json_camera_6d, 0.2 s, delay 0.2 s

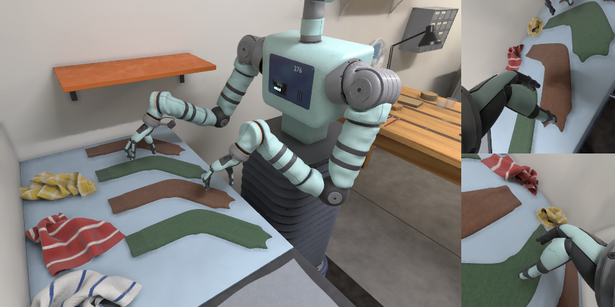R -319 4 1005, -3 84 54, -83 28 -49, 69, tips 13 -1 105, 17 79 107, 3 82 105. L -33 97 878, -3 85 53, 96 -12 25, 65, tips 13 -3 106, 18 -79 107, 4 -82 106. Base. Camera 1414, 3 -84 -53
{"right": {"position": [-0.319, 0.004, 1.005], "rotation": [0.562, 0.458, -0.689, -0.827, 0.284, -0.485], "gripper": 0.069, "thumb": [0.013, -0.001, 0.105], "index": [0.017, 0.079, 0.107], "middle": [0.003, 0.082, 0.105]}, "left": {"position": [-0.033, 0.097, 0.878], "rotation": [-0.276, -0.519, 0.809, 0.961, -0.120, 0.250], "gripper": 0.065, "thumb": [0.013, -0.003, 0.106], "index": [0.018, -0.079, 0.107], "middle": [0.004, -0.082, 0.106]}, "base": [0.000, 0.000, 0.000]}

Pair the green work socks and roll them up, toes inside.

{"right": {"position": [-0.375, 0.017, 0.993], "rotation": [0.568, 0.454, -0.686, -0.822, 0.281, -0.495], "gripper": 0.054, "thumb": [0.013, 0.007, 0.105], "index": [0.017, 0.080, 0.106], "middle": [0.004, 0.076, 0.105]}, "left": {"position": [-0.072, 0.074, 0.924], "rotation": [-0.039, -0.534, 0.844, 0.999, 0.010, 0.053], "gripper": 0.066, "thumb": [0.013, 0.001, 0.105], "index": [0.018, -0.077, 0.105], "middle": [0.004, -0.076, 0.106]}, "base": [0.000, 0.000, 0.000]}
